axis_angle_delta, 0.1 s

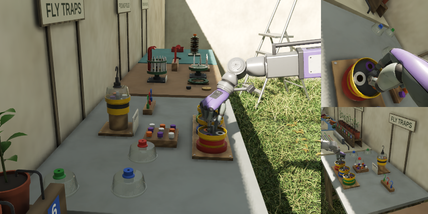R 676 -59 89, 3 -2 -100, 79 61 1, 0, tips 17 40 122, 16 66 123, 7 33 70, -8 29 64, -17 31 55. Base. Camera 821 1067 521, 4 -95 -30, -100 -4 0

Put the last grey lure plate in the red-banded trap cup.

position: -0.1 0.0 0.0; thumb: 0.0 -0.6 0.0; index: 0.0 0.5 0.0; middle: 0.0 0.0 0.2; ring: 0.0 0.0 0.2; little: 0.0 0.0 0.4
